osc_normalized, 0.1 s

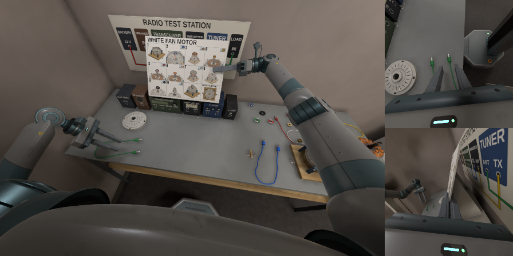R 781 -5 300, -9 98 -15, 87 0 -50, 3. L 374 430 93, 11 -50 -86, -98 -21 0, 37. Base. Camera 129 15 663, 58 9 -81, 15 -99 0

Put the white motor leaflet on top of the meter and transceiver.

[-0.003, -0.005, 0.002, 0.000, 0.000, 0.000, 0.99, -0.001, -0.002, 0.002, 0.000, 0.000, 0.000, 0.42, 0.000, 0.000, 0.000]
